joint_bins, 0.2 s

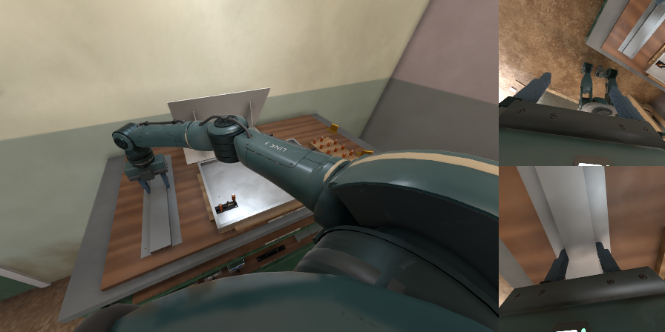R joints 84 1 -96 39 91 -81 54, 604 -46 30, 1 0 -100, -26 -97 0, 51. L joints 151 55 -113 110 -49 105 -126, 333 249 372, 0 0 -100, 0 -100 0, 110. Torso joints 388. Base. Head -39 42. Camera 94 -53 482, 58 -47 -67, -63 -78 0

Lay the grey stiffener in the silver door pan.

132 129 123 131 134 128 129 96 128 129 128 130 127 127 129 255 130 128 128 128 128 128
